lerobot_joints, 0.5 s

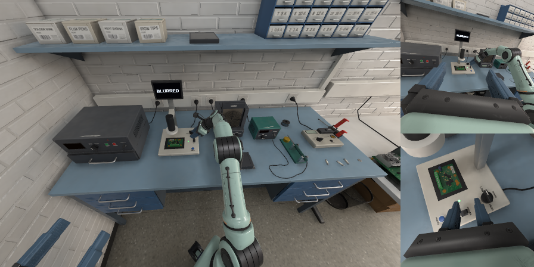R joints 20 28 -31 68 52 62 79, 457 -495 81, 59 27 -76, 50 -86 8, 34. L joints -43 -39 -21 133 55 32 88, 234 68 354, 49 -87 -7, -87 -49 -1, 94. Torso joints 278. Camera 10 -61 703, 47 -53 -70, -75 -66 0
{"right_j1.pos": 20.2, "right_j2.pos": 28.4, "right_j3.pos": -31.4, "right_j4.pos": 67.7, "right_j5.pos": 52.2, "right_j6.pos": 62.0, "right_j7.pos": 79.0, "right_grip.pos": 36, "left_j1.pos": -43.3, "left_j2.pos": -38.5, "left_j3.pos": -20.7, "left_j4.pos": 133.3, "left_j5.pos": 54.7, "left_j6.pos": 31.6, "left_j7.pos": 87.9, "left_grip.pos": 100, "t1.pos": 278.0}

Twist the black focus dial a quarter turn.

{"right_j1.pos": 22.7, "right_j2.pos": 45.3, "right_j3.pos": -35.0, "right_j4.pos": 36.9, "right_j5.pos": 44.6, "right_j6.pos": 67.6, "right_j7.pos": 90.3, "right_grip.pos": 38, "left_j1.pos": -43.3, "left_j2.pos": -38.6, "left_j3.pos": -20.7, "left_j4.pos": 133.3, "left_j5.pos": 54.7, "left_j6.pos": 31.6, "left_j7.pos": 87.9, "left_grip.pos": 100, "t1.pos": 278.0}
